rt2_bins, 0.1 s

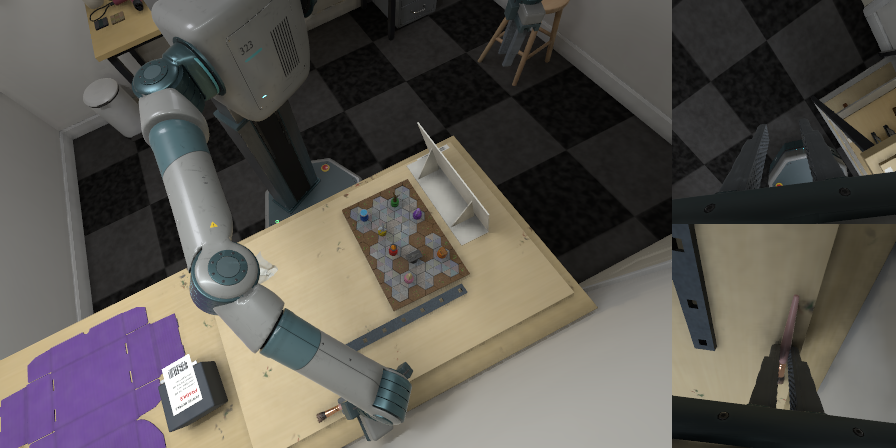R 722 -514 867, -17 -38 -91, 91 -42 0, 12. L 519 537 977, 1 -1 -100, 64 -77 1, 42. Base. Camera 720 -365 1700, -34 22 -91, 77 63 -14

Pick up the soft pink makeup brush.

0 128 128 134 128 128 128 254 128 128 128 128 128 128 171 128 128 128
